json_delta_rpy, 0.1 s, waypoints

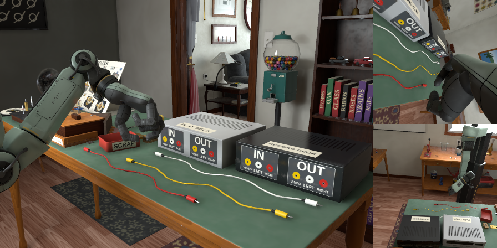R 421 151 132, 19 -49 -85, 98 18 11, 5, tips 23 39 129, 24 74 130, 8 53 90, -13 48 80. Base. Camera 567 -685 405, -4 97 -26, 100 4 -1

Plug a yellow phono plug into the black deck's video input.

{"arm": {"position": {"x": -5.5, "y": 52.1, "z": -13.4}, "rotation": {"roll": 9.4, "pitch": 8.9, "yaw": 15.2}, "thumb": {"thumb_x": -0.2, "thumb_y": -0.8, "thumb_z": -0.1}, "index": {"index_x": -0.1, "index_y": 0.2, "index_z": 0.1}, "middle": {"middle_x": 0.0, "middle_y": -0.4, "middle_z": 0.0}, "ring": {"ring_x": -0.5, "ring_y": 0.0, "ring_z": -0.2}}, "base": {"forward": 0.1, "left": 0.0, "turn_left": 0.0}}
